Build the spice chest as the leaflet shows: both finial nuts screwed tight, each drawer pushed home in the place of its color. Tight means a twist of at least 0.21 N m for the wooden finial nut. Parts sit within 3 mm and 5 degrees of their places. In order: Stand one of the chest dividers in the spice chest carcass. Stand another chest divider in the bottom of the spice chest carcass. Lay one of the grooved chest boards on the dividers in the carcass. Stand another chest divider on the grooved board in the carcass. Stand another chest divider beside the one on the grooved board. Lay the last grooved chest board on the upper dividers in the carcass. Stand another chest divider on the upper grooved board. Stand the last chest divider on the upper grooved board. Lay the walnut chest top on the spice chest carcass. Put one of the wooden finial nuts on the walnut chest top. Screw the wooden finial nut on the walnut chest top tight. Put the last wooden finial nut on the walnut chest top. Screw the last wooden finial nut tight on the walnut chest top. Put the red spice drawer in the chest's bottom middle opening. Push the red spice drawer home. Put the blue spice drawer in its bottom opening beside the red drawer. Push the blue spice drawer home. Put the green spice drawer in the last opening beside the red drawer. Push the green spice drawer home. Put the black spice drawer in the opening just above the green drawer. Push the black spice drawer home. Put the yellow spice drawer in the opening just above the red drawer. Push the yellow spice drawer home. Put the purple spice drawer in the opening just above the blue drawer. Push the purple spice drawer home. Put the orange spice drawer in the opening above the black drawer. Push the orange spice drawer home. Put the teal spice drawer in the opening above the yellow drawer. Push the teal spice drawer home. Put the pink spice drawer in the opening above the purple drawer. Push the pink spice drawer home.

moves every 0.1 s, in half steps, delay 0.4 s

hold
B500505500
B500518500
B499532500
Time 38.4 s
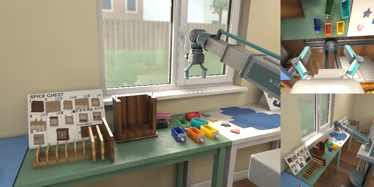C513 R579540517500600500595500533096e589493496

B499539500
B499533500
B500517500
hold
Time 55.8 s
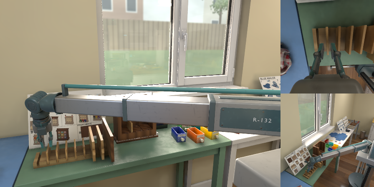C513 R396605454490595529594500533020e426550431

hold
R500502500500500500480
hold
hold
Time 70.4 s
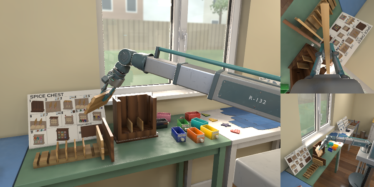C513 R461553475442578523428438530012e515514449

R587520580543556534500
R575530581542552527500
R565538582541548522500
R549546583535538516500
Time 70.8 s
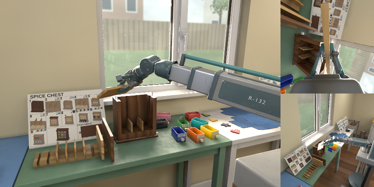C513 R481547486439552560464414538012e536523439

R535556584526528511500
R515558574515518506500
R500552559
R493536535
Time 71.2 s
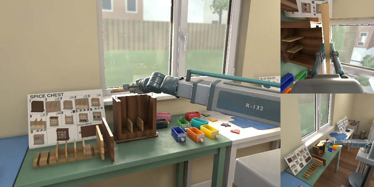C513 R494551499454525585490403523012e541538437

R494522520
hold
hold
hold
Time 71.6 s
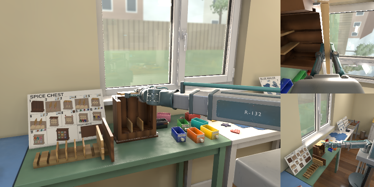C513 R498560512464513592497401513012e539551444

hold
R500500500
hold
hold
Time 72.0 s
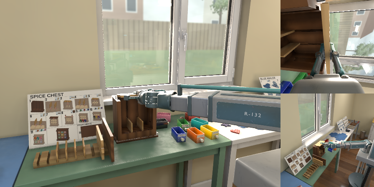C513 R498563514465513593497401513012e538553446

R500504500502500501500
R498510499
R498512499
R500512500502500501500
R504506502
R507504504
R504504505501500498500
R502506505500500496500
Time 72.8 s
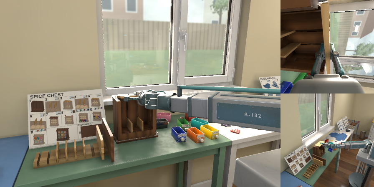C513 R497564514465513593497401512012e537555446

R497506510
R494506511501500498500
R493506512503500499500
R494506511506500501500
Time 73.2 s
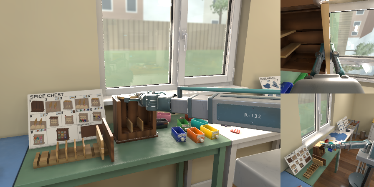C513 R498565514465512593498401512012e538556447

R499506506512500504500
R498506504515500506500
R499508502517500507500
R499508502515500506500
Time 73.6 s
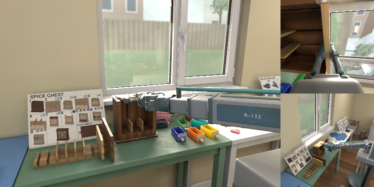C513 R497566516465512593496401511012e537557448

R500510500512500504500
R500512500
hold
hold
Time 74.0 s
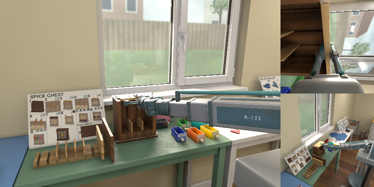C513 R497567516465505594498400504012e537561448

hold
hold
R500518500
R500538500
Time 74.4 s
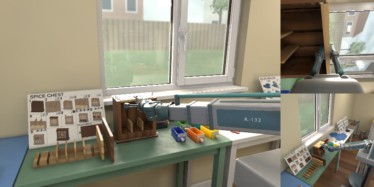C513 R497569516465499594500400499012e537565448

R500560500
R500572500
R500580500
R500582500
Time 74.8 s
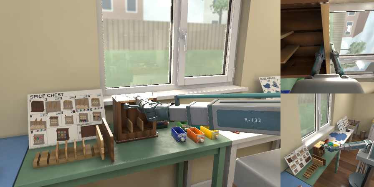C513 R497570516465499594500400499012e537566448

R500582500
R500582500
R500576500
R500570500
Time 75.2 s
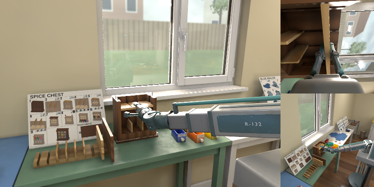C513 R497582516465499594500400499012e537575448

R500554500
R500538500
R500522500
hold
